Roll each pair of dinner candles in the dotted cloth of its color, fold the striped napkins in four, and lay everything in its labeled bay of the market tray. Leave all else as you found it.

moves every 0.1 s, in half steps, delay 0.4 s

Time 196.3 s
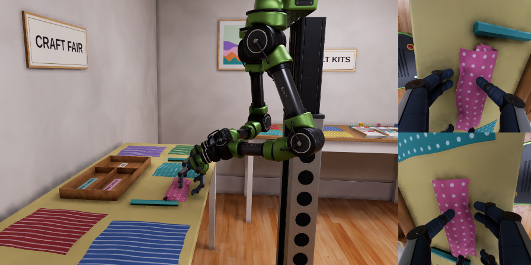C511 R490620616465594502593535489037t500472646i512526647m488526647e580566680 L488622580461592502408461508049t500534646i512468647m488468647e591559525

R482480591497516480500 L471484540499502476500
R482482589497516480500 L470488544499502476500
R483484583498514482500 L468492547499502478500
R486486575498512484500 L468492547499502478500
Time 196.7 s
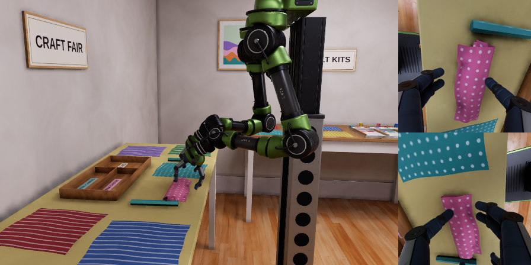C511 R489612629482598501597518481040t500471646i512528647m488528647e585566677 L486616583473596501404473508075t500547646i512455647m488455647e588562530

R491490556498508488500 L470492544497502480500
R495492537499506492500 L473492538498502482500
R498496518 L482494529498500488500
L488496518501500492500
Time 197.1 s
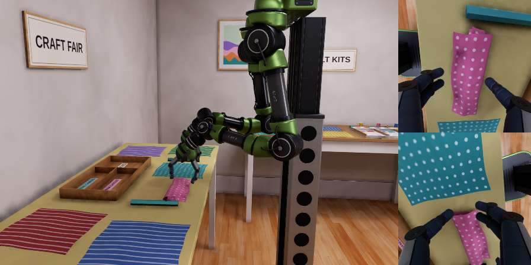C511 R485609646495600500596505471040t500471646i512528647m488528647e585567669 L481614591489599501401489509075t500547646i512454647m488455646e573568541

L495498509
R502498500
hold
hold
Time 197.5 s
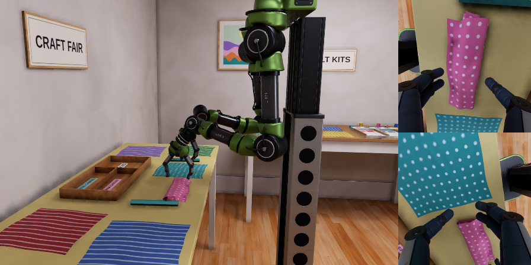C511 R484608652500600499595500468040t500471646i512528647m488528647e584567666 L477613597498600500401498510075t500547646i512454647m488455646e565569547

L498506500
L496516501
L492530501
L488540502
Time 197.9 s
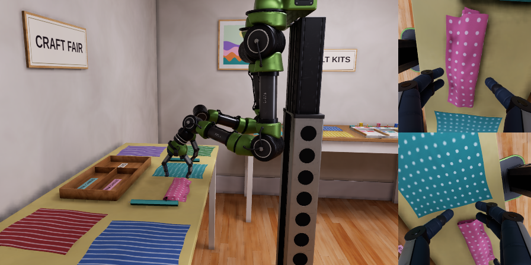C511 R484608652500600499595500468040t500471646i512528647m488528647e584567666 L476613598500600500400500510075t500547646i512454647m488455646e564569548

L490548501
L494548501
L498546500
L502540500
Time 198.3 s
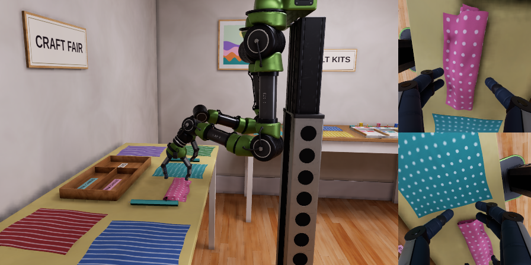C511 R484608652500600499595500468040t500471646i512528647m488528647e584567666 L475616598500600500400500510075t500547646i512454647m488455646e563569548

L502530500
L502520500
L502510500
hold
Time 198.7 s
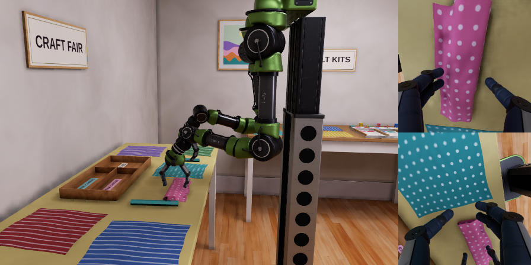C511 R484608652500600499595500468040t500471646i512528647m488528647e584567666 L473625599500600500400500510075t500547646i512454647m488455646e563569549

hold
hold
Lt500495500i500505500m500505500
hold
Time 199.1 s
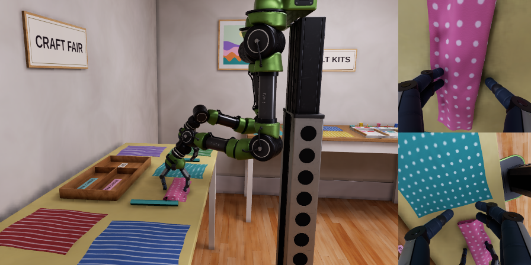C511 R484608652500600499595500468040t500471646i512528647m488528647e584567666 L473628599500600500400500510075t500547646i512454647m488455646e563569549

Li500505500m500505500
Lt500495500i500505500m500505500
Lt500495500i500505500m500505500
Lt500495500i500505500m500505500
Lt500495500i500505500m500505500
Lt500495500i500505500m500505500
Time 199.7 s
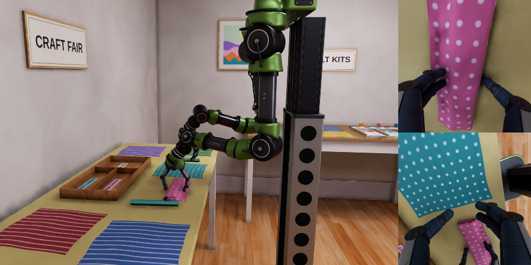C511 R484608652500600499595500468040t500471646i512528647m488528647e584567666 L473628599500600500400500510067t500543646i512458647m488459647e563569549

Lt500495500i500505500m500505500
Lt500495500i500505500m500505500
Lt500495500i500505500m500505500
Lt500495500i500505500m500505500
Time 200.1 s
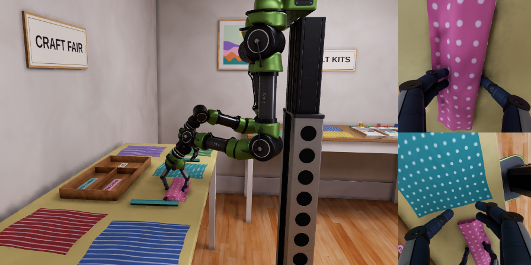C511 R484608652500600499595500468040t500471646i512528647m488528647e584567666 L473628599500600500400500510056t500537646i512464647m488464647e563569549

Lt500494500i500505500m500505500
Li500505500m500505500
Lt500499500i500506500m500506500
Lt500499499
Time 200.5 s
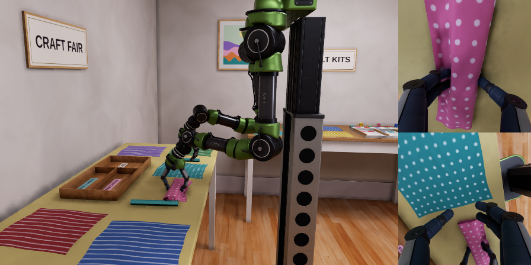C511 R484608652500600499595500468040t500471646i512528647m488528647e584567666 L473628599500600500400500510046t500532646i512469647m488469647e563569549

Li500507499m500507499
Li500507499m500507499
Li500507499m500507499
Lt500499500
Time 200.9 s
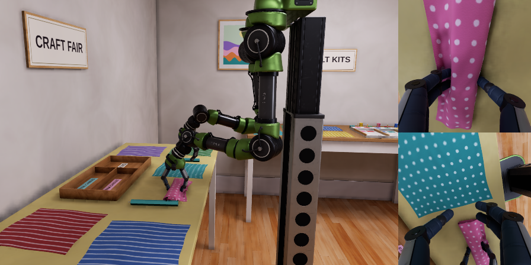C511 R484608652500600499595500468040t500471646i512528647m488528647e584567666 L473628599500600500400500510045t500532646i512470647m488470647e563569549

Lt500499500i500506500m500506500
Lt500499500i500506500m500506500
Li500506499m500506499
Lt500499499i500508499m500508499
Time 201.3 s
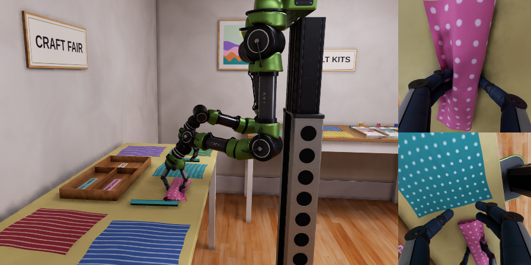C511 R484608652500600499595500468040t500471646i512528647m488528647e584567666 L473628599500600500400500510040t500533646i512476647m488476647e563569549

hold
Lt500499499i500507499m500507499
Lt500499500i500507499m500507499
Lt500499500i500508499m500507499
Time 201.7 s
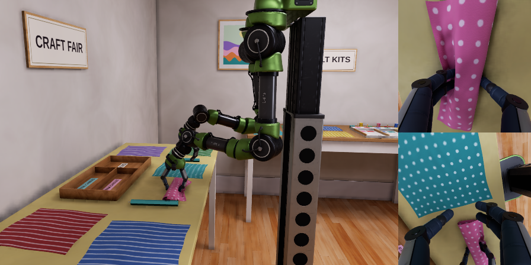C511 R484608652500600499595500468040t500471646i512528647m488528647e584567666 L473628599500600500400500510040t500536646i512479648m488479648e563569549

Lt500499500m500507499
Lt500500499i500508499m500508499
Li500508499m500508499
Lt500499500i500508499m500508499
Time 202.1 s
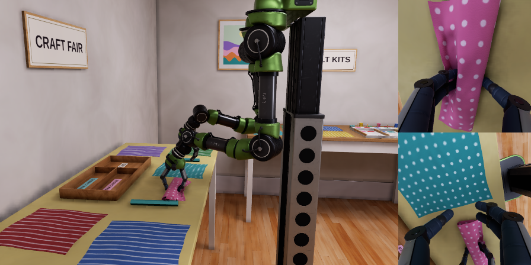C511 R484608652500600499595500468040t500471646i512528647m488528647e584567666 L473628599500600500400500510040t500539646i512482648m488482648e563569549

Lt500500501i500508499m500508499
Lt500499500i500509498m500509498
Lt500499500i500509498m500509498
Lt500500499i500509499m500509499
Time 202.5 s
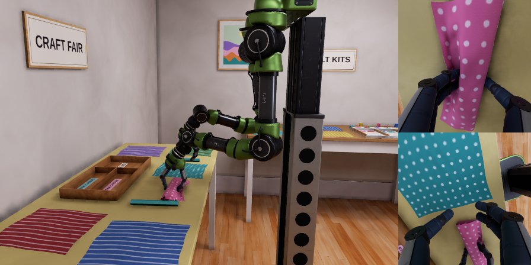C511 R484608652500600499595500468040t500471646i512528647m488528647e584567666 L473628599500600500400500510040t500544645i512486648m488487648e563569549

Lt500499500i500508499m500508499
Lt500499500i500504498m500506498
Lt500492500i500507496m500507496
Lt500487500i500509495m500509495
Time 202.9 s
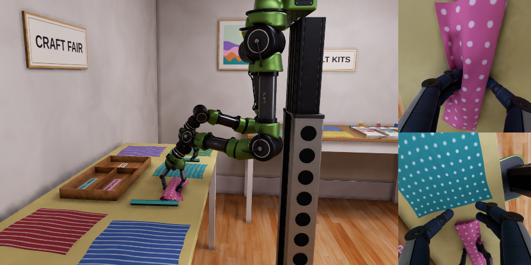C511 R484608652500600499595500468040t500471646i512528647m488528647e584567666 L473628599500600500400500510040t500549645i512491648m488492648e563569549

Lt500484500i500511495m500511495
hold
hold
hold
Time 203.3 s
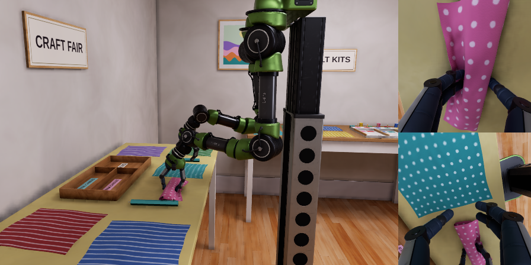C511 R484608652500600499595500468040t500471646i512528647m488528647e584567666 L473628599500600500400500510040t500550645i512494647m488494648e563569549

L502494500
L504490499
L504482499
L506478499
L506474499
L506472499
L504472499
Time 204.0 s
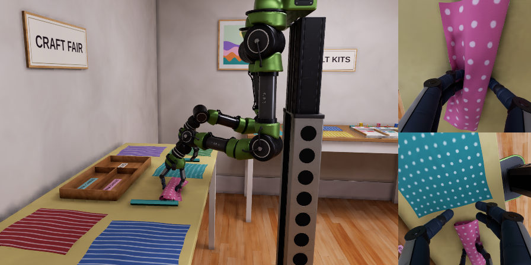C511 R484608652500600499595500468040t500471646i512528647m488528647e584568666 L473628599500600500400500510039t500550645i512494647m488494648e563569549

L504472499
L506474499
L506476501
L504482499
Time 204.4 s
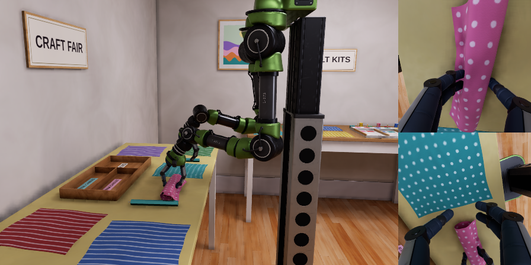C511 R484608652500600499595500468040t500471646i512528647m488528647e584567666 L474624599500600500400500510039t500550645i512494647m488494648e563569548

L502488500
hold
L502496500
hold
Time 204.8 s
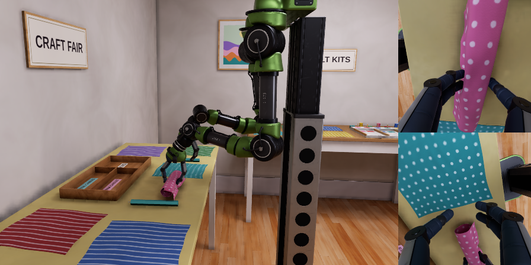C511 R484608652500600499595500468040t500471646i512528647m488528647e584567666 L475619599500600500400500510039t500550645i512494647m488494648e563569548

hold
hold
hold
hold
hold
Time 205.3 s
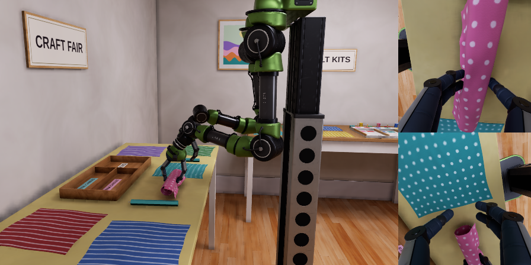C511 R484608652500600499595500468040t500471646i512528647m488528647e584567666 L475618599500600500400500510039t500550645i512494647m488494648e563569548

hold
L502498500499500508500
L500498500500500516500
L498496500502500528500
L496496499503500536500
L496496501503500540500
L496496501502500542500
L498498500502500544500
L500500500502500544500
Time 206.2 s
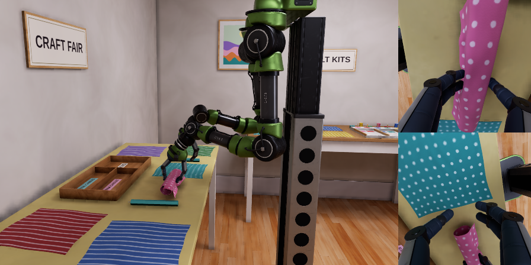C511 R484608652500600499595500468040t500471646i512528647m488528647e584567666 L474618599492600500401492510039t500550645i512494647m488494648e566569546

L504504499504500544500
L508506499504500542500
L510506499504502542500
L512508500503502538500
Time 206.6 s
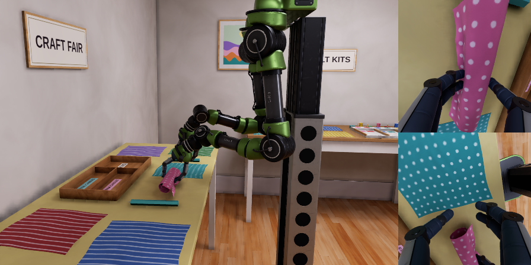C511 R484608652500600499595500468040t500471646i512528647m488528647e584567666 L472618599468595501406468509039t500550645i512494647m488494648e572568540

L516514500502502528500
L520518501502500518500
L524520499501500510500
L526522498
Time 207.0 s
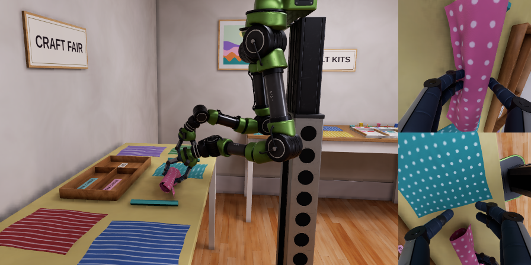C511 R484608652500600499595500468040t500471646i512528647m488528647e584567666 L473619599443582503419443509039t500549645i512493648m488494648e576566532

L528520498500500500500
L530518498499500494500
L530516498499500490500
L528514498498500484500
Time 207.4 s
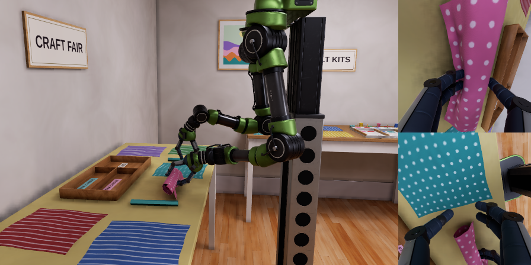C511 R484608652500600499595500468040t500471646i512528647m488528647e584567666 L475621599434575504425434508039t500549645i512493648m488494648e575565529

L522510497499500476500
L514506498497500466500
L508502499497500460500
L506498501498500458500
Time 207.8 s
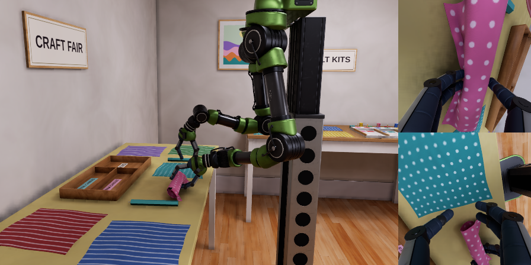C511 R484608652500600499595500468040t500471646i512528647m488528647e584567666 L480625598436577504424436509039t500549645i512493648m488494648e575565527

L504498501498500458500
L502498502498500458500
L502500502496500458500
L500498502496500458500
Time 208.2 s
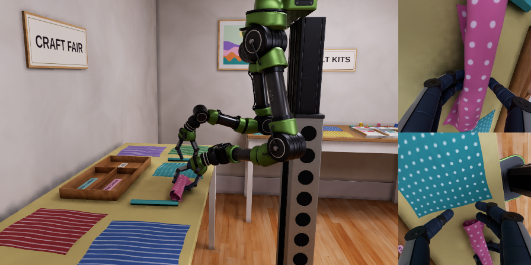C511 R484608652500600499595500468040t500471646i512528647m488528647e584567666 L483627598451587503413451509039t500549645i512493648m488494648e576565528

L500500502497502460500
L500500502499502464500
L500500500498500474500
L502500500500500482500
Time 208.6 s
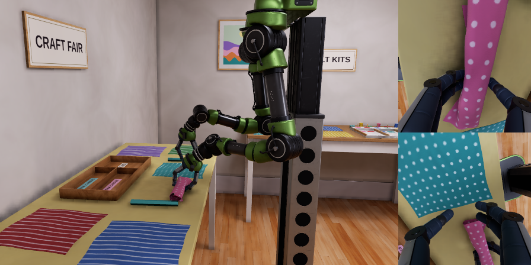C511 R484608652500600499595500468040t500471646i512528647m488528647e584567666 L484627598474597501404474509039t500549645i512493648m488494648e575566534

hold
L502498500
hold
hold
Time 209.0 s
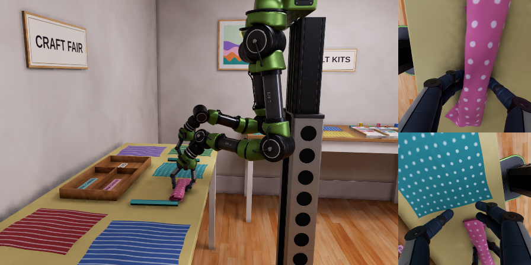C511 R484608652500600499595500468040t500471646i512528647m488528647e584567666 L484628598496600500401496510039t500550645i512493648m488494648e571568541

Lt500485499m500510495
Lt500486500i500501498m500501498
Lt500487500i500483500m500483500
Lt500489500i500474499m500474499
Lt500492500i500475499m500475499
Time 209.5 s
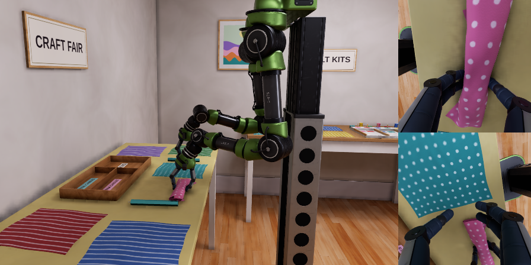C511 R484608652500600499595500468040t500471646i512528647m488528647e584567666 L485628598500600500401500510039t500550645i512493648m488494648e570568543

Lt500496500i500480499m500480499
L502500500t500499500i500490499m500490499
Li500497499
hold
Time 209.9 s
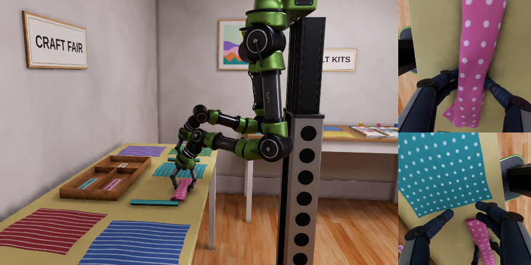C511 R484608652500600499595500468040t500471646i512528647m488528647e584567666 L485628598500600500401500510043t500540645i512481648m488481648e570568543

hold
hold
Lm500501500
L502500498
